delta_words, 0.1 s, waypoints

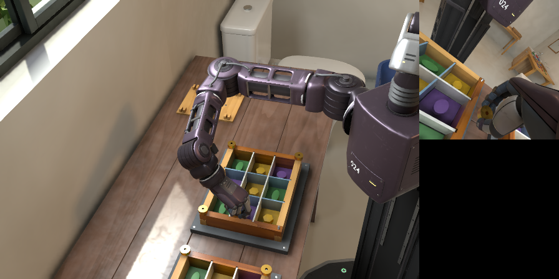R 0 962 787, 0 100 -1, 89 0 -45, 18, tips 13 24 104, 20 53 105, 6 55 105, -8 35 48, -18 35 43. Base. Camera 1076, -5 67 74, 100 7 0

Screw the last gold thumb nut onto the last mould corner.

R right 48 up 1 near 10 ccw 21 close 14t501516494i499492497m499491497r500500501l501499501 B500500500
